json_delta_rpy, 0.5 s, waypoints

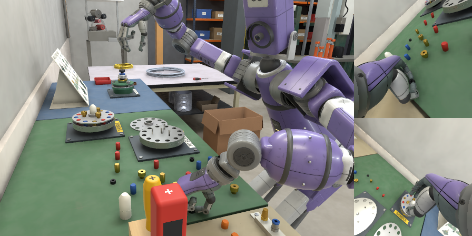R 556 -198 343, 0 0 -100, 98 20 0, 34, tips 15 22 124, 23 71 125, 6 71 125, -10 40 66. L 503 305 -4, 0 0 -100, -87 50 0, 4, tips 17 -32 106, 18 -59 108, 6 -43 71, -10 -40 63. Base. Camera 702 799 436, -28 -90 -34, -96 29 2

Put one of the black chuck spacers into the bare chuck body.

{"right": {"grip": 0.36, "thumb": {"thumb_x": -0.1, "thumb_y": -0.8, "thumb_z": 0.3}, "index": {"index_x": 0.2, "index_y": -0.8, "index_z": 0.1}, "middle": {"middle_x": 0.0, "middle_y": 0.1, "middle_z": 0.0}, "ring": {"ring_x": 0.0, "ring_y": 0.0, "ring_z": 0.8}}, "left": {"position": {"x": -0.7, "y": -2.9, "z": 14.2}, "grip": 0.00, "thumb": {"thumb_x": 0.0, "thumb_y": -3.4, "thumb_z": -1.7}, "index": {"index_x": 1.0, "index_y": 3.9, "index_z": -1.8}, "middle": {"middle_x": 0.1, "middle_y": -1.1, "middle_z": -4.9}, "ring": {"ring_x": 0.0, "ring_y": -1.0, "ring_z": -3.9}}, "base": {"forward": 0.0, "left": -0.2, "turn_left": 0.0}}
